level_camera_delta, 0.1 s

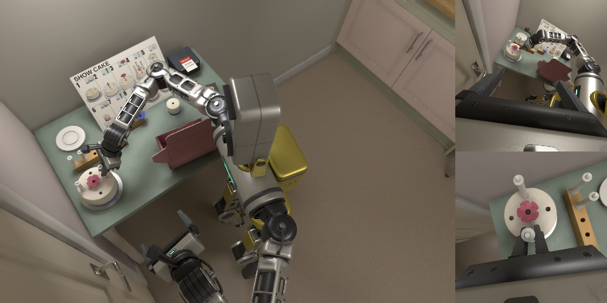R -455 1222 536, -42 87 -26, -53 0 85, 14. L -145 864 214, -46 57 68, 73 -19 66, 110. Base. Camera 1360, 1 89 45, 100 -2 0

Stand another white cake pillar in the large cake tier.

R500515500500500500496 B500500500
